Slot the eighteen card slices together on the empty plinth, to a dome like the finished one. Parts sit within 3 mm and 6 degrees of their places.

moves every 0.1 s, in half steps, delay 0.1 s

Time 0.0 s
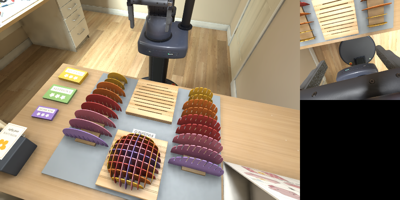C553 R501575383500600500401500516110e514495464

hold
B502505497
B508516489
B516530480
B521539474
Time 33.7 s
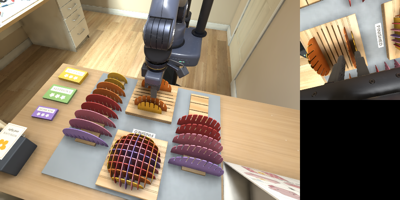C553 R510613341499600500475500403024e524506409

R591484460
R591494460
R593500460
R589506462
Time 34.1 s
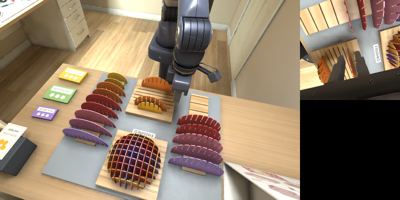C553 R533611331499600501475500403024e532509404

R585512462
R569520471
R548526481
R526520489
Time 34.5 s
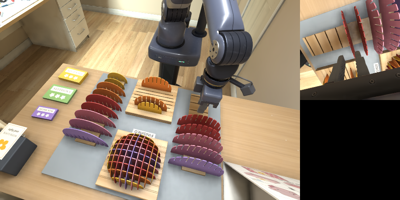C553 R548614324499600501475500403024e539514397

hold
hold
R498498502
hold
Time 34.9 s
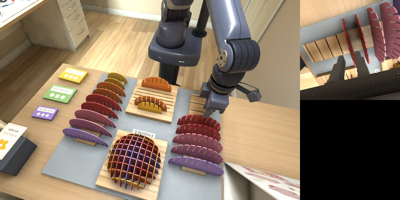C553 R550616323499600500475500403024e539515396

R498508502
R498522502
R498530500
R498530502
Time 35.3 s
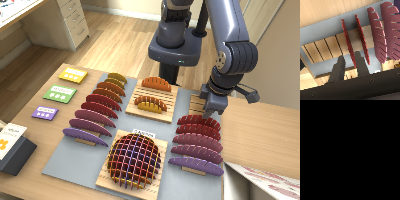C553 R550619323499600500475500403024e540516394

R498526502500500500492
R498518502
R498510502
hold
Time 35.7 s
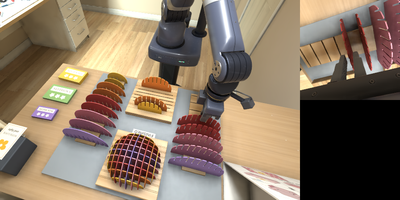C553 R550625323499600501475500403016e540518392

hold
R498498502500500498484
hold
hold
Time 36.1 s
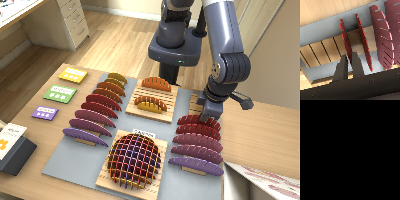C553 R550625323500600501475501403003e540518392

hold
R500494502
R500476502
R498454504
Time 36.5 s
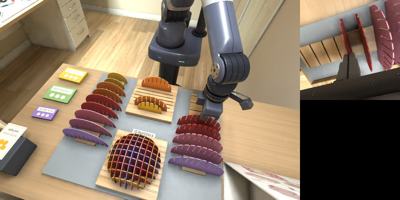C553 R550624323500600501475501403001e540517393

R490432512
R478416522
R465420537498500498500
R451432551
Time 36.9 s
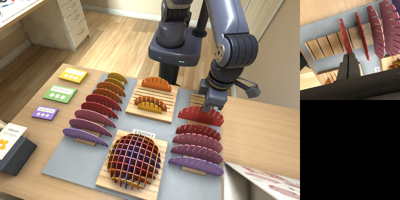C553 R547609326500600500475500403001e537510403

R441448563500500498500
R435464567500500498500
R431480571
R429492571500500498500
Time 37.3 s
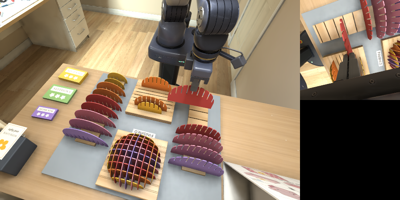C553 R534599339502600499475500403001e531501418

R429504571500500498500
R431514569
R435524567500500498500
R437536565
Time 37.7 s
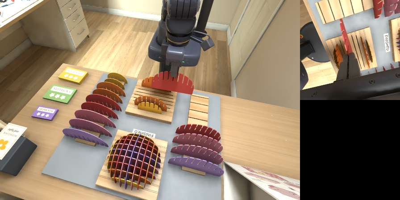C553 R519601355504600499476500403001e527498429

R447550555
R461554539500500500500
R475550525
R488538510
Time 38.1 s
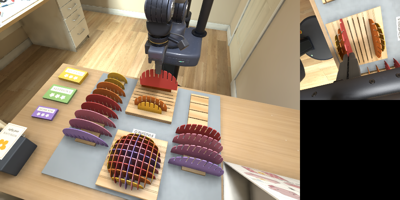C553 R509612366505600499476500403001e524498428

R496522504
hold
R500500502
hold
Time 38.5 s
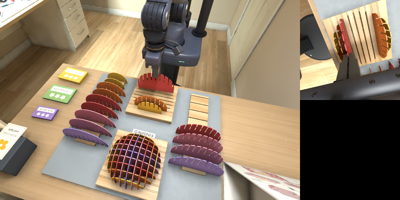C553 R508616367505600499476500403001e523499426

hold
R500506500
R500512500
R500516502
R500514502
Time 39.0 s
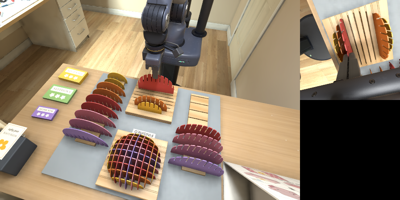C553 R508618367505600499476500403001e523499425

R496510502
R494506502
R498506500500500502500
R502508500502500504500
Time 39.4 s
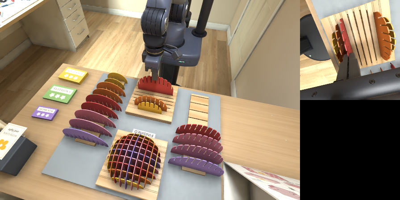C553 R508620367504600499476500403001e522500423

R502512500502500506500
R504512500502500506500
R502508500
R500506500500500502500
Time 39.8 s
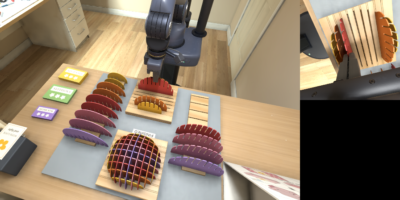C553 R509623366501600500476501403001e523501421

hold
R500502502
hold
hold
R498502502500500500510
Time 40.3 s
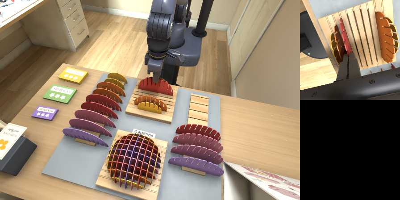C553 R509623366500600500476500403002e523501421

R498502502500500500509
R500500500
hold
R500486502
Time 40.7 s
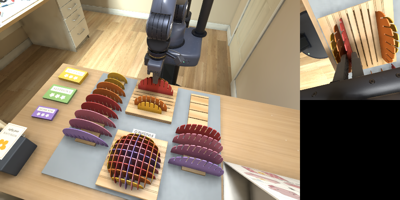C553 R509623366500600500476500403010e523501421

R500464502
R506450492500500500514
R518448478
R533452457
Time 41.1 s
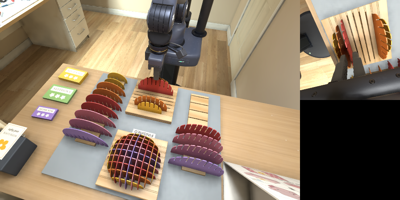C553 R511612363500600500476500403024e525499426

R549462437
R558472421
R560480417
R562488417
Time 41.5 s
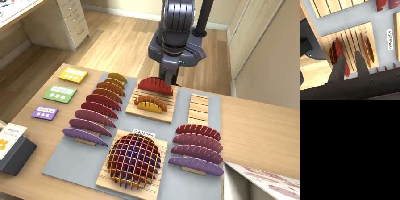C553 R522607348500600501476501403024e528501418

R564494415
R564502415
R560506417
R560514419
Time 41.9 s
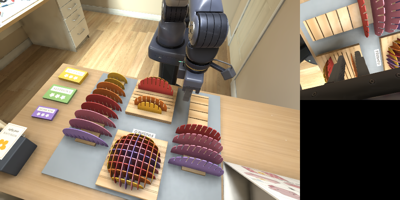C553 R536607328500600501476501403024e533509403

R556524423
R547532437
R531538459
R516530480
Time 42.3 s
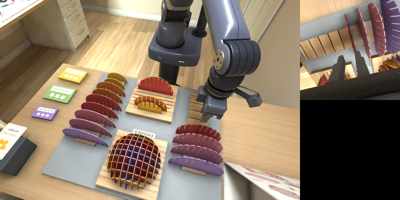C553 R547615314500600501476501403024e538519391

R504514494
hold
hold
hold
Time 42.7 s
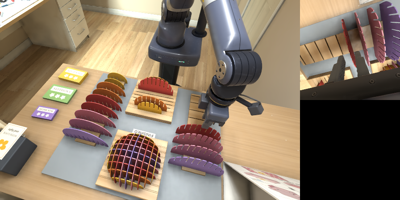C553 R547616313500600500476500403024e538520389

hold
hold
R498496502
R496496502
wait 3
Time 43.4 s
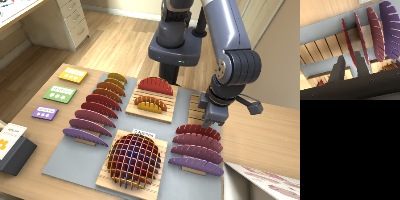C553 R547616313500600500476500403024e538520389

R500514504
R500530504
R500532502
R498528500500500500492
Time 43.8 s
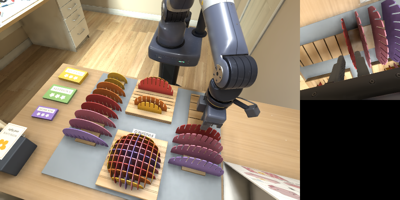C553 R547622314500600500476500403024e538522388

R498522502
R498512502
R500506502
hold
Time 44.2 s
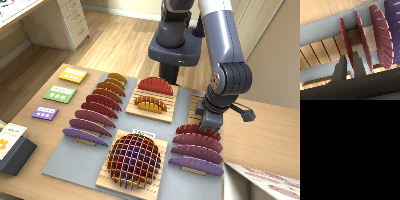C553 R547625313500600500476500403016e539523386

hold
R498498504500500500484
hold
hold
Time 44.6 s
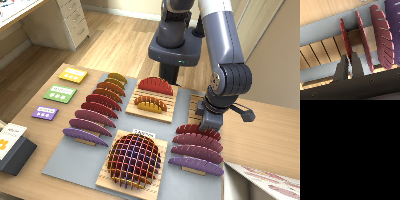C553 R547625314500600501476501403002e539523386

hold
R498494502
R498476502
R496456504
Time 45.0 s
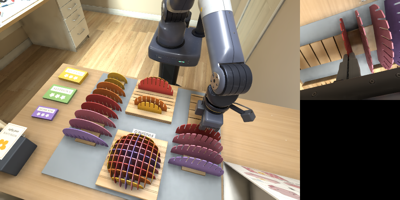C553 R547622314500600501476501403001e539523387

R486442514498500498500
R471434525
R453434539500500498500
R441440547500500498500
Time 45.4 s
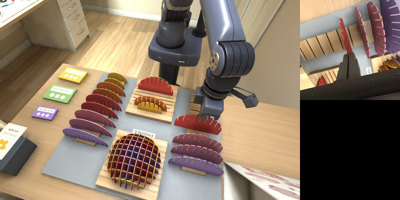C553 R541610318501600500475500403001e535515395

R433444555500500498500
R433450557500500498500
R429458559500500498500
R427464562500500498500
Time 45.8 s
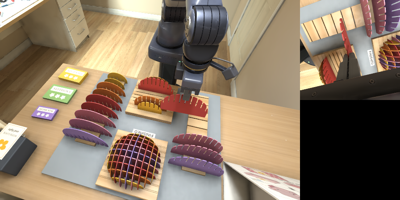C553 R526599330503600499475500403001e529506409

R427472560
R425480562500500498500
R427496560
R435512553
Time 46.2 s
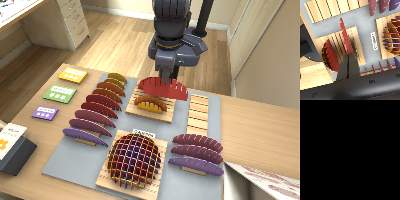C553 R509596345505600499475500403001e524501420

R453532537500500500500
R470548523
R486562510500500500500
R496570504
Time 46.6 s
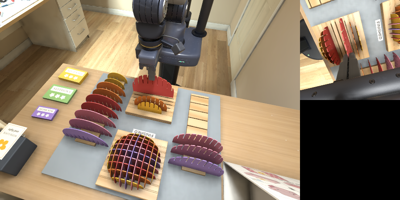C553 R503605349505600499476500403001e521502419

R500560500
R500542502
R500522502
hold
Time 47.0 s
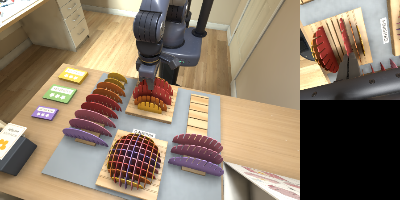C553 R503616349505600499476500403001e520504414

hold
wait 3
R500500500
hold
hold
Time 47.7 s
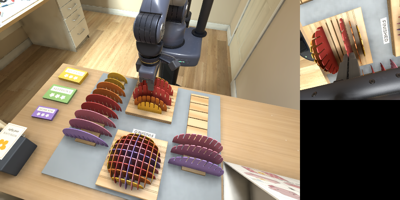C553 R503616349505600499476500403001e520504414

hold
R500506502
R500514502
R500516502
R498514502
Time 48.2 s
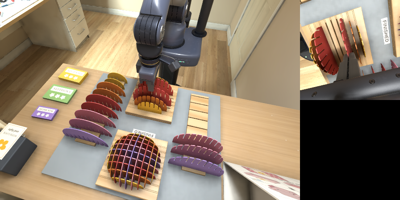C553 R504618349505600499476500403001e519505412

R496510502
R494508502
R498506500500500502500
R502508500502500506500
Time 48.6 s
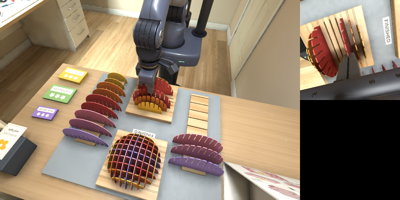C553 R503620349505600499476500403001e519506411

R504510500502500508500
R504512500502500506500
R502510502
R500506502
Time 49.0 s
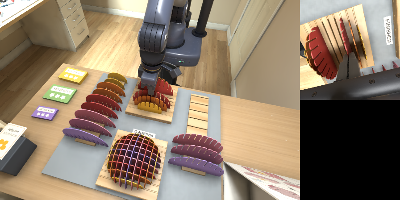C553 R504623349500600501476501403001e520506409

hold
hold
R500502502500500500510
R500502502500500500509
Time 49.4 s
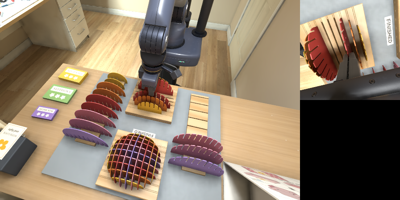C553 R504623349500600501476501403005e520506409

hold
hold
R500486500
R500464502
